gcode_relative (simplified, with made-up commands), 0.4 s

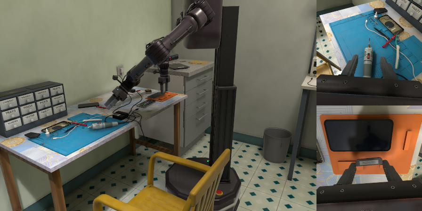R 249 -417 51, -1 0 -100, -50 -87 1, 63. L 579 155 136, 70 30 -65, 38 -92 -1, 52. Base. Camera 273 1504 603, 1 -94 -33, -100 -1 -2

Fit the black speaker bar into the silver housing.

T1 G91 G1 X39.2 Y41.3 Z0.3 A0.1 B0.1 C-28.2 S59.6
